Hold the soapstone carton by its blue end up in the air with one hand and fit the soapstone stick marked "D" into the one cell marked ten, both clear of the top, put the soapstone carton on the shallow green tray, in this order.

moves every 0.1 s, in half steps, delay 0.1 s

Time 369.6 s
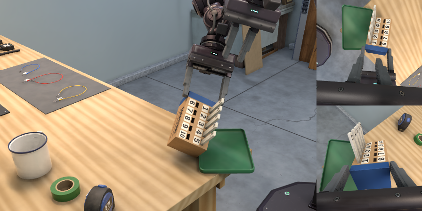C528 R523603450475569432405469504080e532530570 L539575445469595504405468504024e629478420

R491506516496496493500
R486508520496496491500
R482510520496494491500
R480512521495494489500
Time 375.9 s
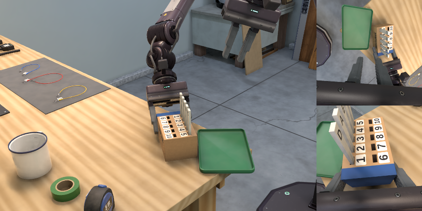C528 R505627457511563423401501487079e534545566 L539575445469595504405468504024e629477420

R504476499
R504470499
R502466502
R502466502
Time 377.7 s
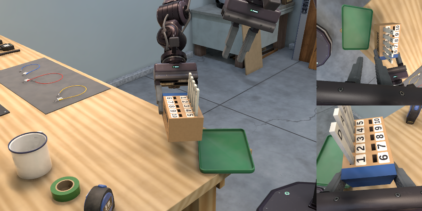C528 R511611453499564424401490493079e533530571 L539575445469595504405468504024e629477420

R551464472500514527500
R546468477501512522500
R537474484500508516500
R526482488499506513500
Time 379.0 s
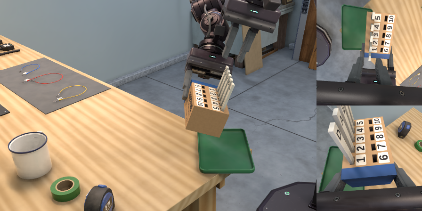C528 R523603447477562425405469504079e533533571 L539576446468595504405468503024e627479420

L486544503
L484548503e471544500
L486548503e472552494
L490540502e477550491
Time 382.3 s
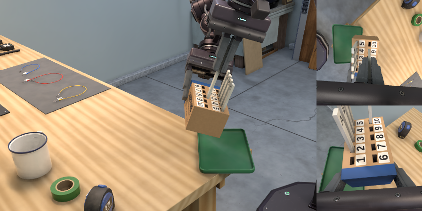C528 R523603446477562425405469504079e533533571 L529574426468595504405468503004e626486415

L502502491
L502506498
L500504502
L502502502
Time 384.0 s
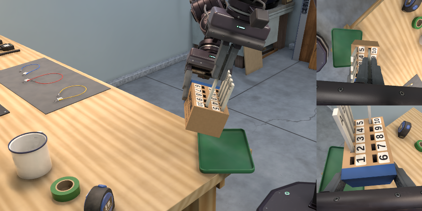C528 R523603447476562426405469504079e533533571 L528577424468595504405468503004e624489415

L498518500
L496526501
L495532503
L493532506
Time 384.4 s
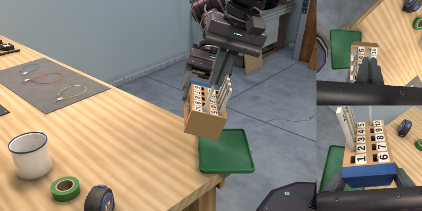C528 R523603447477562425405469504079e533533571 L526582424468595504405468503004e622492416

L493530504
L495532503
L495530507
R507482492492498502500 L496528509
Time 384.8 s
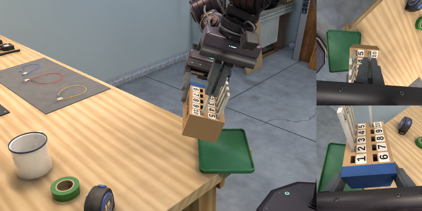C528 R523605448476565427405469504080e533533570 L524587423468595505405468503005e620495416

L499524513
L501520512
L501516514
L503514514500500500500
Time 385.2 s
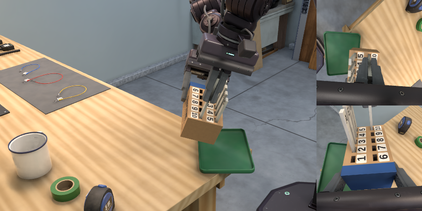C528 R523605448476564427405469504080e533532571 L523589423468595504405468503005e619497417

L503512516
hold
L503508516
L505506511
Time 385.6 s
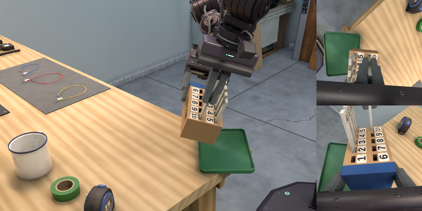C528 R523604448476564427405469504080e533532571 L523590423468595504405468502005e619497417

L504502509502502500500
L505500503504504499500
L504496501
L506494499504504499500
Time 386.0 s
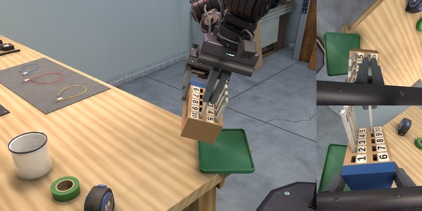C528 R523603448476563427405469504079e533532571 L523589422468595505405468503004e619497416

R505492495 L505492497504504499500
L503492497504502499500
L504494499
L504496499502500500500
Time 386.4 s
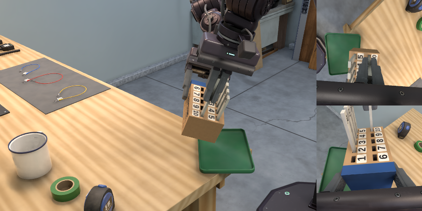C528 R523602446476562425405469504079e533532571 L523588421469595507405469504004e620497416

L504496501
hold
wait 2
R502496500 L502500502
R504494499 L502504502
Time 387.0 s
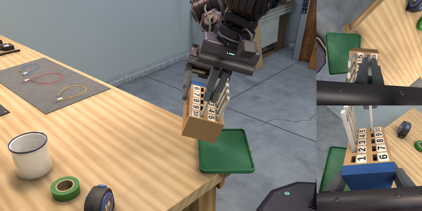C528 R523603447476562425405469504079e533532571 L524588421469595508405469504004e619497416

R504492499 L502506502
R504492499 L501506504
R506492499 L501508504500502502500
R506490499 L501508504
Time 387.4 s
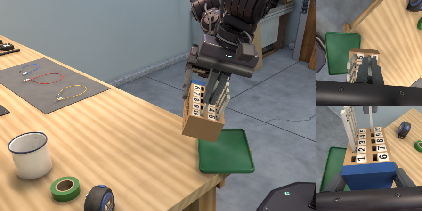C528 R523602446476562425405469504079e533532571 L523589421469595508405469504004e619498416

R506490499 L501508504
R504490499 L501508504502500500500
R504492499 L501510504
R503492497 L501508504
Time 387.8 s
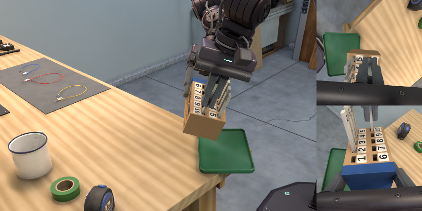C528 R524600446476562425405469504079e533531571 L522592422469595509405469505004e618500417

R505492497 L500506502
R506492499 L501506504
R504494499 L503504503
hold
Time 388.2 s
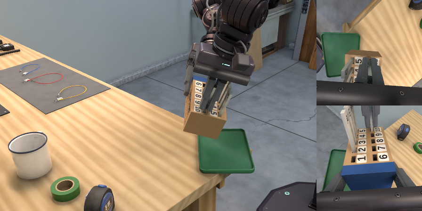C528 R524599446476562425405469504079e533531570 L522594423469595509405469505004e617501417

hold
hold
L503500503
L503502503500500500514
hold
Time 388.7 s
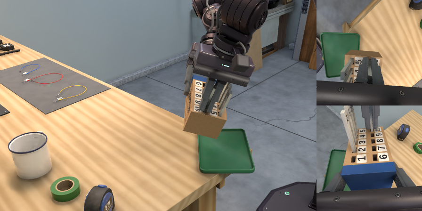C528 R524599446476562425405469504079e533531570 L521594423469595509405469504004e617502417

hold
R504496499 L504498501
hold
hold
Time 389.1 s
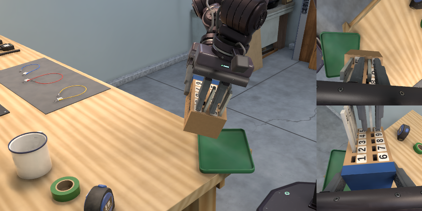C528 R524599446476562425405469504079e533532570 L522594423469595509405469505018e617502417

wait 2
L509478494
L518454488
L527430482
R504498501 L534418478
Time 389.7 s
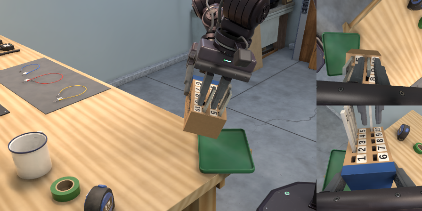C528 R524599446476562425405469504079e533532570 L524588421469595509405469505018e621495415

R509506502495500497500 L552424476
R511514504492500492500 L571442478
R516524507489500488500 L574464484
R522532507486500485500 L567480487
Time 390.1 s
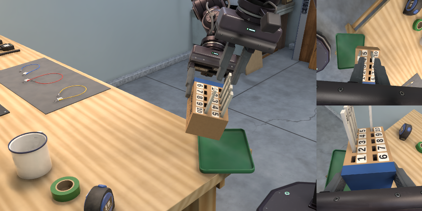C528 R526601446479560423404473505079e533532571 L535573416469595509405468504018e634484407

R525538509482498482500 L549488491
R525542509481498478500 L534492495
R525548511481498478500 L520496498
R527548510481500480500
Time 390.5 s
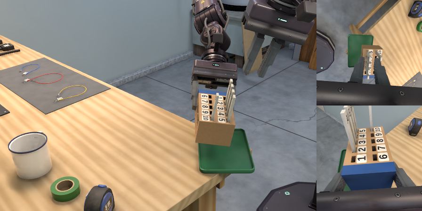C528 R530611448489552416401489506079e535537572 L545571414469595509405468505018e641481404

R522546507486500485500
R513542505492500492500
R506532501
R506522501
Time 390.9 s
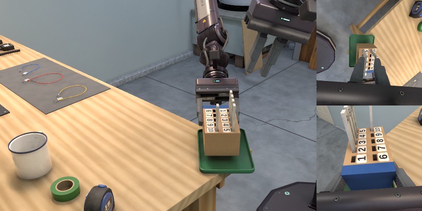C528 R534620449493546411400499507079e538544573 L545571414469595509405469505018e641481404

R504512501
R500506502
hold
R502498500
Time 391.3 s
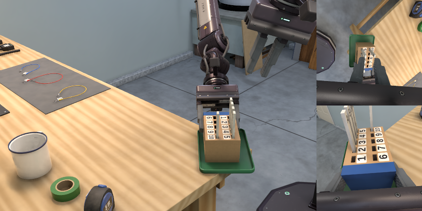C528 R534624449493546411400499507079e540548572 L545571414469595509405469504018e641481404

hold
hold
R498496500
R490496502
R484496503
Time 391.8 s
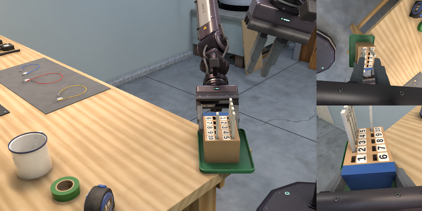C528 R533624449493546411400499507079e539548572 L545571414469595509405469504018e641481404

R480498504498502498500
R475498506
R469496507500502500500
R461496509500504502500
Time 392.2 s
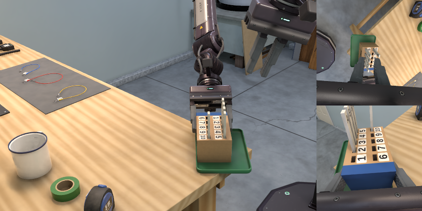C528 R528624450493545411400500508079e539546572 L545571414469595509405469504018e641481404

R457498510
R457498508498504500500
R457496508
R457496508500504500500
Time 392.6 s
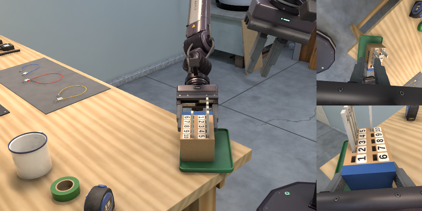C528 R518624452491545411401500511079e538545572 L545571414469595509405469504018e641481404

R457496510500504500500
R457498510498504500500
R457498510498504500500
R461496507
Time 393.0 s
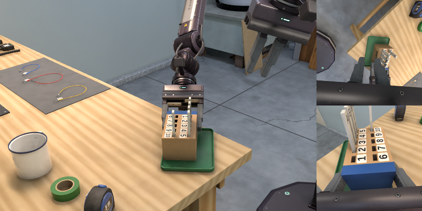C528 R509624453489545412401500513079e538545571 L545571414469595509405469504018e641481404

R464496506500502500500
R475496506500502500500
R482496504
R490496502498502500500
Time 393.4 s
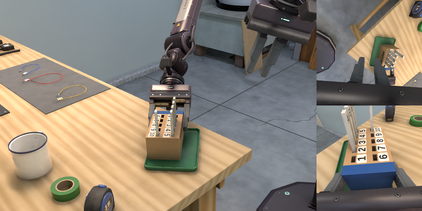C528 R500624455487545412401500514079e537546570 L545571414469595509405469504018e641481404

R497498503
R504498501
R512496499
R518498498
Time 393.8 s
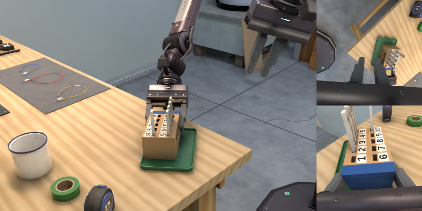C528 R500624455487545412401501515079e537546571 L545571414469595509405469504018e641481404

R518500498
R512500499
hold
hold
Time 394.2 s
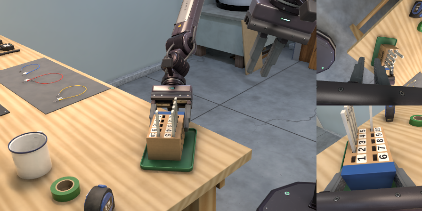C528 R502625454487545412401500515079e537546571 L545571414469595509405469504018e641481404

hold
R504500501502500500525
hold
hold
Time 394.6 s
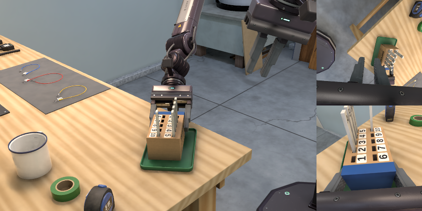C528 R502625454487545412401500515079e537546571 L545571414469595509405469504018e641481404

R502500502500500500500
hold
hold
hold
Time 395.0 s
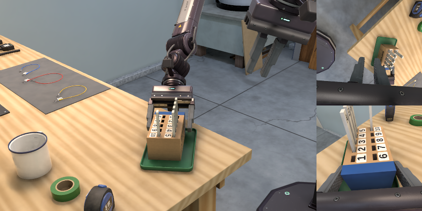C528 R502625455486545412401500515104e538546571 L545571414469595509405469504018e641481404

hold
R503496503
R505490515
R507482531
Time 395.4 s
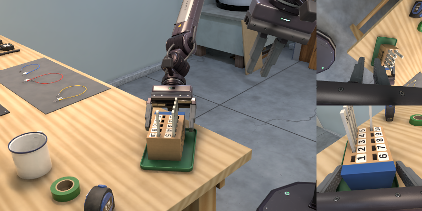C528 R502625455487545412401500515104e537546571 L545571414469595509405469504018e641481404

R509470551
R512460563
R513448559
R511440549
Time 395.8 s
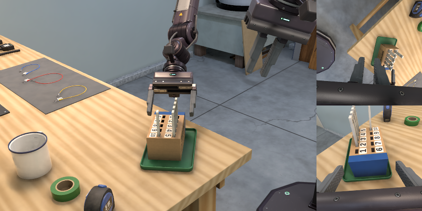C528 R504616468487545412401500515104e533524572 L545571414469595509405469505018e641481404

R508442537e483408471
R506448527e496434482
R504460520e499456486
R505472515e499468488
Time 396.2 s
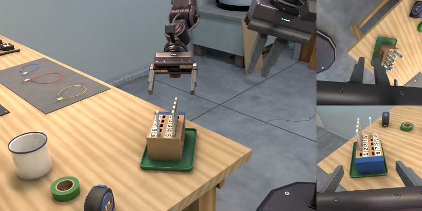C528 R505606474486545412401500515104e531506566 L545571414469595509405469504018e641481404

R504486509
hold
hold
hold
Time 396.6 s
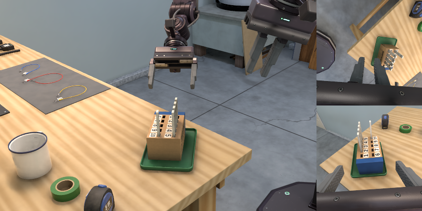C528 R505604476487545412401500515104e531504565 L545571414469595509405469505018e641481404

hold
hold
hold
hold
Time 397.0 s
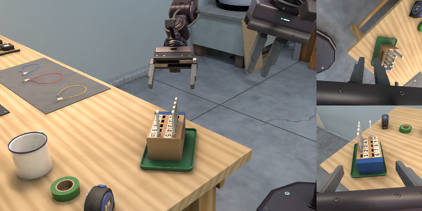C528 R505604476487545412401500515104e531504565 L545571414469595509405469505018e641481404

hold
hold
hold
hold
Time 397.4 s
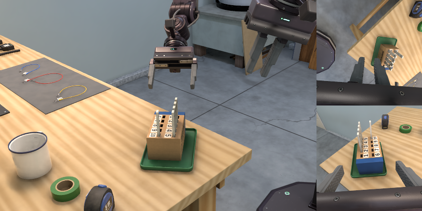C528 R505604476487545412401500515104e531504565 L545571414469595509405469505018e641481404

done
